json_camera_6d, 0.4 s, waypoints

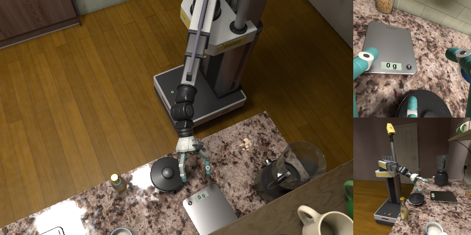R 60 221 1153, 16 99 1, -99 16 -1, 110, tips 0 -63 147, 54 31 147, -54 31 147. Camera 1268, 3 -43 -90
{"arm": {"position": [0.060, 0.221, 1.153], "rotation": [0.010, 0.012, -1.000, -0.988, 0.157, -0.008], "gripper": 0.110, "thumb": [0.000, -0.063, 0.147], "index": [0.054, 0.031, 0.147], "middle": [-0.054, 0.031, 0.147]}}

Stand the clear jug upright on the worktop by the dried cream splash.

{"arm": {"position": [0.150, 0.207, 1.092], "rotation": [-0.279, -0.086, -0.957, -0.850, 0.486, 0.204], "gripper": 0.116, "thumb": [0.000, -0.066, 0.147], "index": [0.057, 0.033, 0.147], "middle": [-0.057, 0.033, 0.147]}}
